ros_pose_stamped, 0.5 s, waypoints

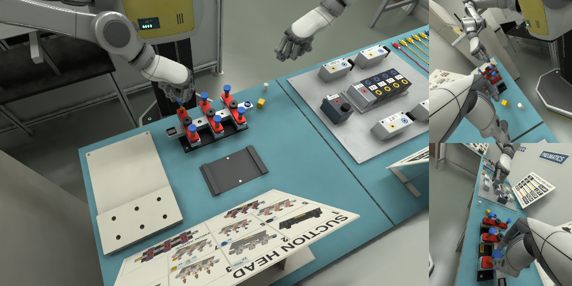R 453 -3 136, 0 0 -100, 33 94 0, 9, tips 16 33 134, 17 67 135, 7 49 67, -11 46 60. L 393 354 152, 0 0 -100, -18 98 0, 28, tips 15 -20 122, 16 -82 123, 7 -47 80, -11 -43 71. Base. Camera 911 -21 642, -50 13 -86, 25 97 0
right_pose: {position: {x: 0.4528, y: -0.0025, z: 0.1358}, orientation: {x: -0.169, y: -0.986, z: 0.001, w: 0.001}}
right_gripper: {position: 0.0086}
right_thumb: {thumb_x: 0.0158, thumb_y: 0.0333, thumb_z: 0.1335}
right_index: {index_x: 0.0172, index_y: 0.0673, index_z: 0.1350}
right_middle: {middle_x: 0.0073, middle_y: 0.0489, middle_z: 0.0674}
right_ring: {ring_x: -0.0109, ring_y: 0.0463, ring_z: 0.0600}
left_pose: {position: {x: 0.3929, y: 0.3541, z: 0.1519}, orientation: {x: -0.092, y: 0.996, z: 0.001, w: 0.001}}
left_gripper: {position: 0.0281}
left_thumb: {thumb_x: 0.0147, thumb_y: -0.0198, thumb_z: 0.1218}
left_index: {index_x: 0.0165, index_y: -0.0816, index_z: 0.1234}
left_middle: {middle_x: 0.0070, middle_y: -0.0466, middle_z: 0.0802}
left_ring: {ring_x: -0.0106, ring_y: -0.0434, ring_z: 0.0709}
base: {forward: 0.0000, left: 0.0000, turn_left: 0.000}

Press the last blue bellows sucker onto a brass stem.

right_pose: {position: {x: 0.4554, y: -0.0036, z: 0.1260}, orientation: {x: -0.169, y: -0.986, z: 0.008, w: 0.009}}
right_gripper: {position: 0.0000}
right_thumb: {thumb_x: 0.0159, thumb_y: 0.0407, thumb_z: 0.1315}
right_index: {index_x: 0.0181, index_y: 0.0601, index_z: 0.1330}
right_middle: {middle_x: 0.0072, middle_y: 0.0484, middle_z: 0.0679}
right_ring: {ring_x: -0.0109, ring_y: 0.0460, ring_z: 0.0601}
left_gripper: {position: 0.0282}
left_thumb: {thumb_x: 0.0145, thumb_y: -0.0192, thumb_z: 0.1218}
left_index: {index_x: 0.0162, index_y: -0.0814, index_z: 0.1233}
left_middle: {middle_x: 0.0070, middle_y: -0.0470, middle_z: 0.0797}
left_ring: {ring_x: -0.0106, ring_y: -0.0434, ring_z: 0.0710}
base: {forward: -0.0001, left: -0.0002, turn_left: 0.000}
